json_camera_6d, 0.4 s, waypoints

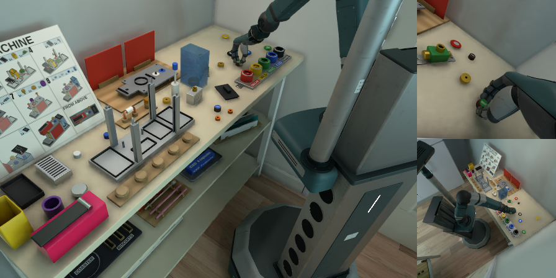R 127 -325 1293, -7 74 67, -51 -60 61, 17, tips 16 31 124, 23 64 125, 7 63 125. Base. Camera 1471, 7 -74 -66
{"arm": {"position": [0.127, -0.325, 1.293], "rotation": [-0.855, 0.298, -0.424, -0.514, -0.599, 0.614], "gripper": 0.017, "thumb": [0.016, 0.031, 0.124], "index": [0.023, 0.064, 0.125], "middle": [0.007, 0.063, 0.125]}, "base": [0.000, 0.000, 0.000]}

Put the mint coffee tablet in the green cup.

{"arm": {"position": [0.167, -0.355, 1.261], "rotation": [-0.881, 0.267, -0.390, -0.467, -0.615, 0.635], "gripper": 0.003, "thumb": [0.016, 0.036, 0.123], "index": [0.023, 0.062, 0.124], "middle": [0.006, 0.057, 0.123]}, "base": [0.000, 0.000, 0.000]}
